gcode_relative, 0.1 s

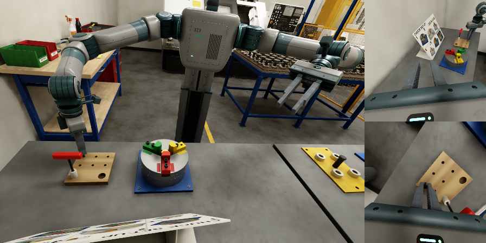R 685 -425 56, 0 0 -100, 74 68 1, 12. L 658 246 352, 61 -57 -54, -68 -73 -1, 32. Base. Camera 1147 -49 567, -83 -2 -56, -10 99 12

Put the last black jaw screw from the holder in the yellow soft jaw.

T1 G91 G1 X-5.0 Y8.6 Z16.8 A0.0 B0.0 C0.0 S0.0
